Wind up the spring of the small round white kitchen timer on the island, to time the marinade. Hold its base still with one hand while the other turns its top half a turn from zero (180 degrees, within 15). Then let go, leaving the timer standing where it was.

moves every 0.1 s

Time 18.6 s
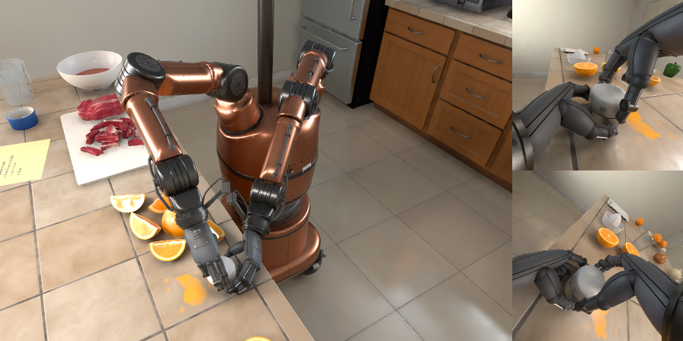C539 R480658367517598507534501406066t513500605i520579606m505579605r491534555e432592454 L483666368425549455452507587056t512493605i520424605m505425605r491464547e530620478

R500499500499485500500t500504500i500496500m500495500
Rt500504500i500496500m500495500
Rt500504500i500496500m500495500
R500500501t500504500i500496500m500495500
Rt499500500i499500500m500499500
Rt500509500i499496500m500496499r500500499
Rt501517499i499492500m500492499r500500497
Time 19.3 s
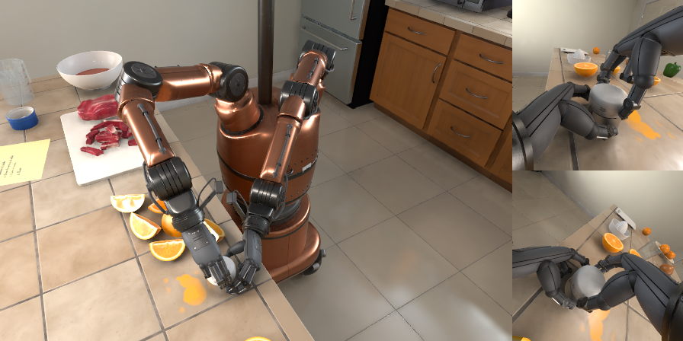C539 R480658367516598508543500410057t512505605i520575605m505574605r491534555e430597453 L483666368425548455452507587056t512493605i520424605m505425605r491464547e530620478

R500500501500502500500t502523498i499489500m500489498
R500500501500510500500
R501500501500518500500t501522497i499487499m500487498r500500498
R501500501500523501500r500500498e518469504 Lt503478497
R501500501501526501500r500500498
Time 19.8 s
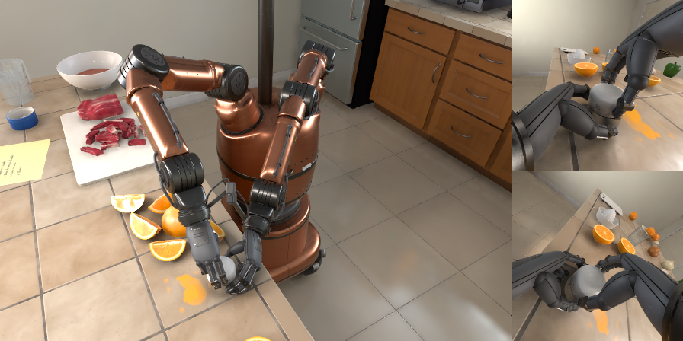C539 R480658367517599503517500401055t512506604i520574605m505573605r491534551e435588454 L483666368425549455452507587056t513493605i520424605m505425605r491464547e530620478

R501499501501527500500i499488500r500500498
R501499501500527500500
R500499501500530500500t503523498i499489500r500501498e527481499
R500499501500533500500
R501500501500538500500
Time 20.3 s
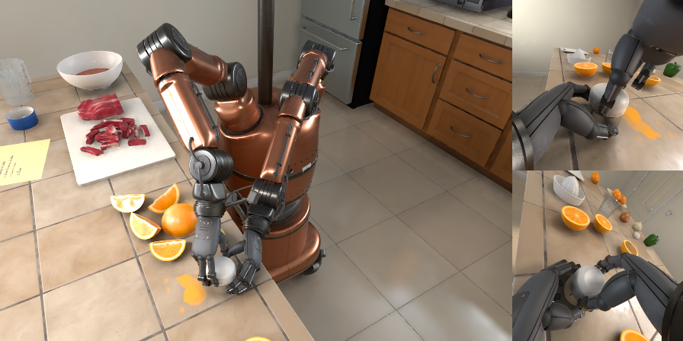C539 R480658367516598494462501407055t513505605i520574605m505572605r491535548e449576454 L483666368425549455452507587056t513493605i520424605m505425605r491464547e530620478

R502500501500541500500m500489498r500501499
R502500501500542500500e524508486
R502500502500542500500
R502500502501536500500
R502500501501527500500 Lt500478497i499512500
